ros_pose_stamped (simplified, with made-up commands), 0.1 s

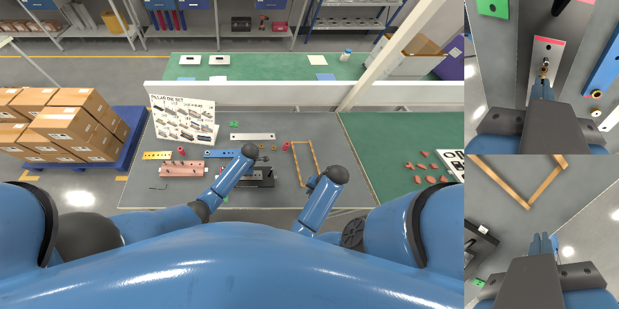R 317 -382 98, 1 0 -100, -57 -82 0, 5. L 429 -75 70, 0 0 -100, 100 0 0, 5. Base. Head 0 60. Camera 97 0 848, 50 0 -87, 0 -100 0
right_pose: {position: {x: 0.3169, y: -0.3818, z: 0.0977}, orientation: {x: -0.954, y: 0.301, z: -0.004, w: 0.001}}
right_gripper: {position: 0.0048}
left_pose: {position: {x: 0.4287, y: -0.0750, z: 0.0699}, orientation: {x: -0.706, y: -0.708, z: 0.002, w: 0.001}}
left_gripper: {position: 0.0046}
base: {forward: 0.0000, left: 0.0000, turn_left: 0.000}
head: {pan: 0.002, tilt: 1.048}

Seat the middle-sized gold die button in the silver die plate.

right_pose: {position: {x: 0.3170, y: -0.3817, z: 0.0977}, orientation: {x: -0.954, y: 0.301, z: -0.004, w: 0.001}}
right_gripper: {position: 0.0074}
left_pose: {position: {x: 0.4288, y: -0.0751, z: 0.0661}, orientation: {x: -0.706, y: -0.708, z: 0.002, w: 0.001}}
left_gripper: {position: 0.0073}
base: {forward: -0.0001, left: -0.0001, turn_left: 0.000}
